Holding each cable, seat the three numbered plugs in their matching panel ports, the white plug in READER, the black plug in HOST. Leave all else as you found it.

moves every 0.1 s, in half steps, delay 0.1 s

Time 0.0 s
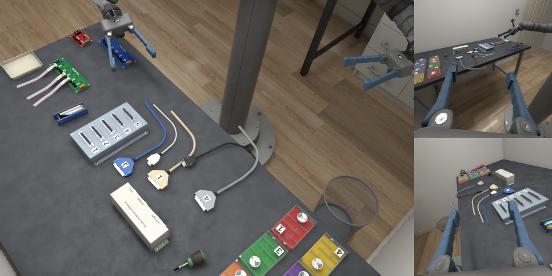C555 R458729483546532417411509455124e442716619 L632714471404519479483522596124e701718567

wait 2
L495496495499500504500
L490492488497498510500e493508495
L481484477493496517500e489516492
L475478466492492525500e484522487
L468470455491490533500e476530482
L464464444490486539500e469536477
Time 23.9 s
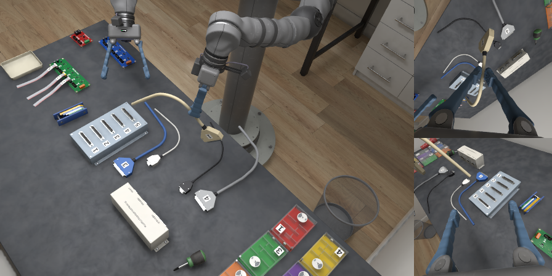C555 R451735471505564423400500493124e416648584 L507716423477595477482472406007e585680486

R578494449499524482500
R594494441503528478481e509728465
R604494439506530475500
R613492436502528474500
R615490436491526476500 L500500500
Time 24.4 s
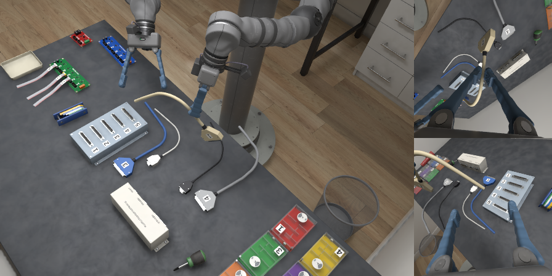C555 R468734460500564423402515511113e416682579 L507716424478595477482473405007e585680486

R607488435481526477500
R598488440473524478500 L500500502500500502500
R589488442467524479500
R591490443467522479500e612628456 L500500500
R596488439467522477500
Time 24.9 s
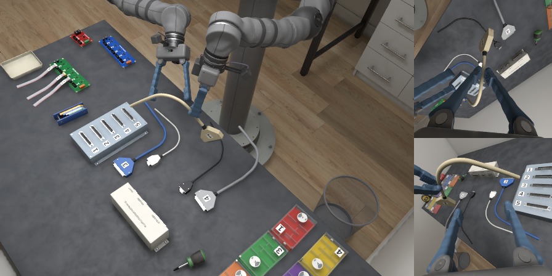C555 R490732447496552415409533524105e434717562 L507716424477595477482472405007e586680486

R602488436472522474500
R605488435474522472500
R602490438478522472500
R595490443480520473500
R582490453483514477500
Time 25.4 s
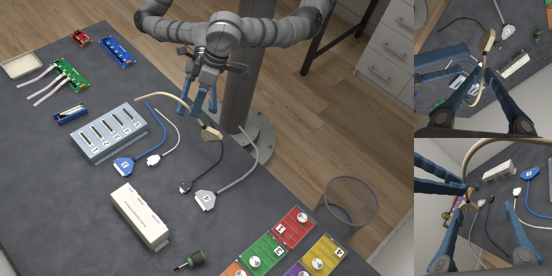C555 R510730434490537408422555530105e461739551 L507716424477595477482472405007e586680486

R562492463487510482500
R538496477
hold
hold
hold
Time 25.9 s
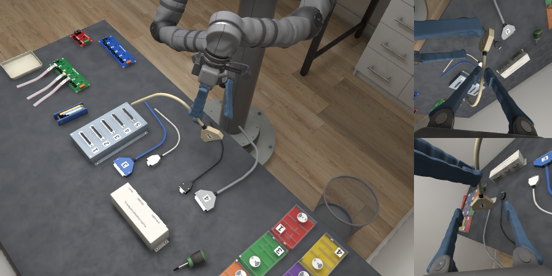C555 R520729428488531406430564530105e477744545 L507716424477594477482472405007e586680486

hold
hold
hold
R500508476503504494500
R497516453505508491500
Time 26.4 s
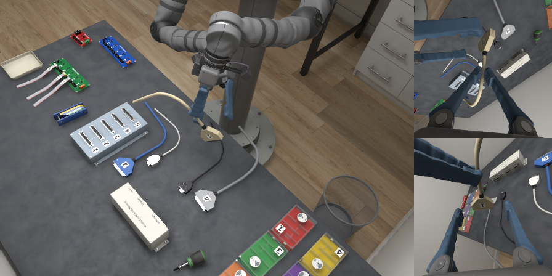C555 R521729428488531406430564530105e476744545 L507716424477594477482472405007e586680486

R495520439
R492522442503504494500
R492518448
R493518454
R495512467
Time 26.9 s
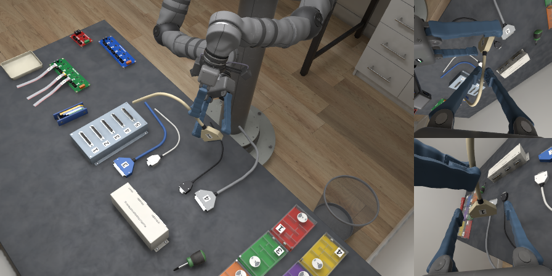C555 R519733417486534407434567534105e480742539 L507716424477594477482472406007e586680486

hold
hold
R500500500500500500460
R500500500500500500460
R500498500500500500460
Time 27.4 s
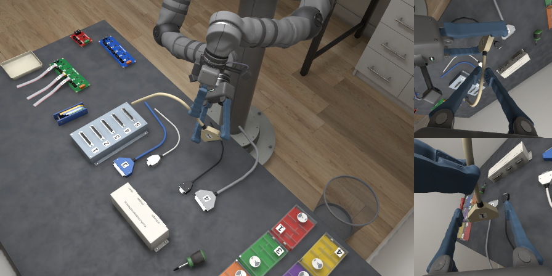C555 R519734414486534407434567534105e480741536 L507716424477594477482472405007e586680486

hold
hold
R500500500500500500460
R500500500500500500460
R500500500500500500490
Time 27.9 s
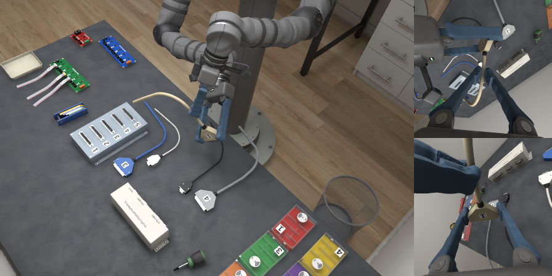C555 R519734414486534407434567534068e480741536 L507716424477594477482472405007e586680486

R500500500500500500490
R500500500500500500490
hold
hold
hold
hold
L500500500500500500533
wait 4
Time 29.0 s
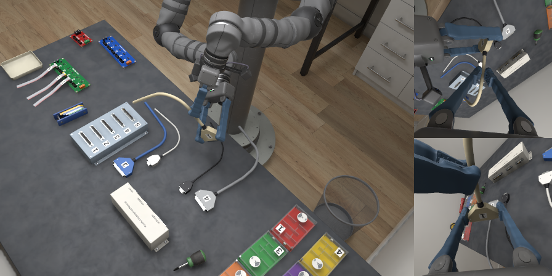C555 R519734414486534407434567534068e480741536 L507716424477594477482472405009e586680486

hold
hold
hold
L504486503
L509464509
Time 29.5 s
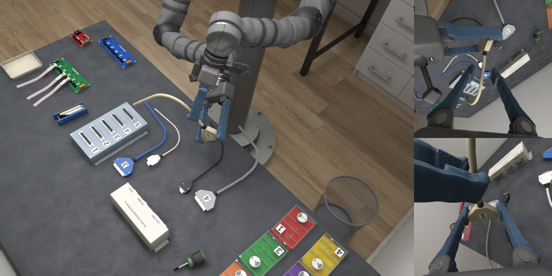C555 R519734414487534407434567534068e480741536 L507716424477594477482472405040e586680486

L508440515494502501500
L501426522485506504500
R493502505503504505500 L492418527474510508500
R480504509510510512500 L485416532468512511500
R467508515517516519500 L481414534464512513500
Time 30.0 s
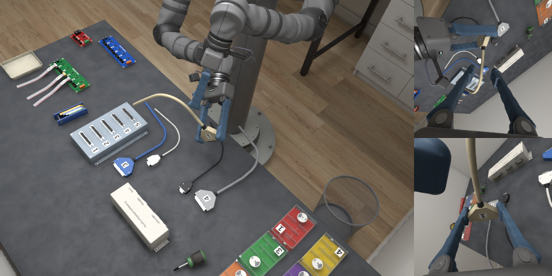C555 R519734414486534407434567535068e480741536 L507704427474592470481465408040e589680484

R457510520522522526500 L479412533462514513500
R452512525524526530500 L477416535462514513500
R448512527526528532500 L472422538462514513500
R448510527528528532500 L467436546459514514500
R448510527528528532500 L460454551459514514500
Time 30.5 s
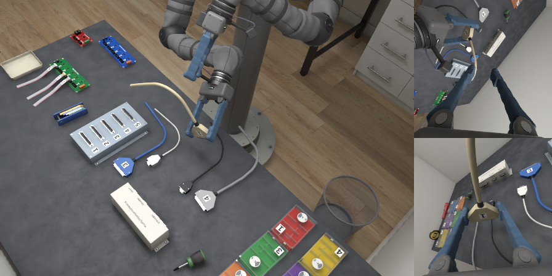C555 R510736418467543416430549552068e487742534 L503687434463578450477440423040e594683483

R447512529528528532500 L451476559459514514500
R447512529528528532500 L442496566460514512500
R447510529526528532500 L435510573460514512500
R447508529528528532500 L432518575460516512500
R451508527526526532500 L434520575461516515500
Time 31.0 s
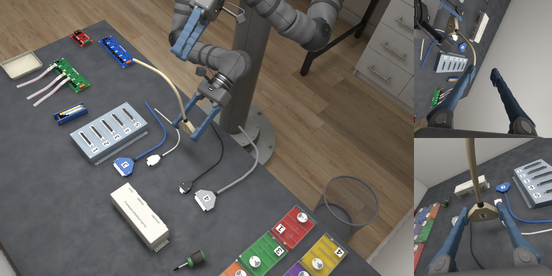C555 R499738423441547434434521573068e496742531 L492682446451557434477418447040e594690484

R454508525524524530500 L439520572464514513500
R460506522521522525500 L446518565470512512500
R467506519517518521500 L456514552474510508500
R478502513512512514500 L470510536483508508500
L483506520
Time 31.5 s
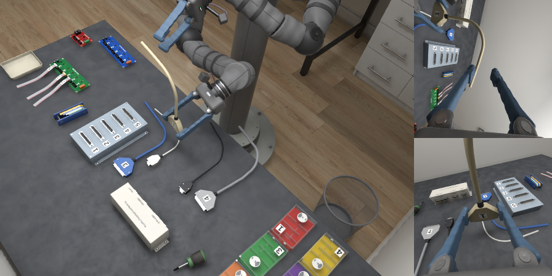C555 R490740428423542452446496584068e501740528 L480685460441535427480406471040e592696487

L493502509
hold
hold
R500500500
L498502498498500500500
L489508490496500497500
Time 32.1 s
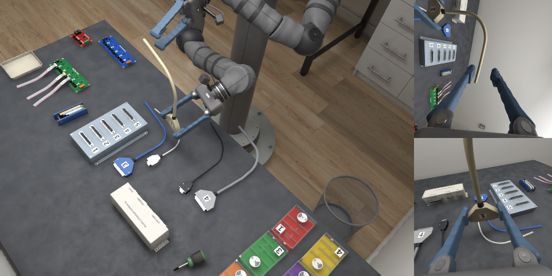C555 R488740429420541456448491585068e502740527 L478686463439531427482405475040e592697488

L481516481495502493500
L472520474495504493500
L470522471493504491500
L470522471493504493500
L473520476493504493500
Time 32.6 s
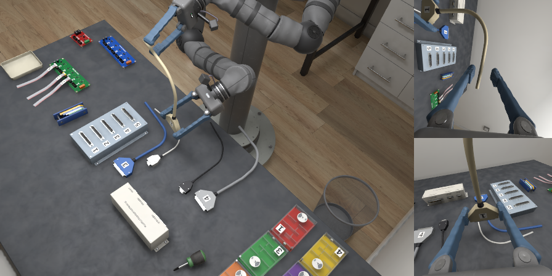C555 R488740429420541456448491585068e502740527 L473690458439531427477405479040e591695487

L482514483
L491508491
hold
L500500498500500500460
L500500500
hold
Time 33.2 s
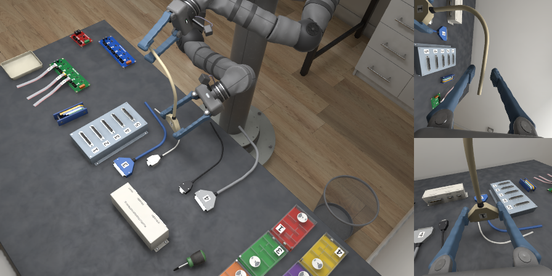C555 R488740429420541456448491585068e502740527 L470692455439530427475405482040e590693487

hold
hold
hold
hold
hold
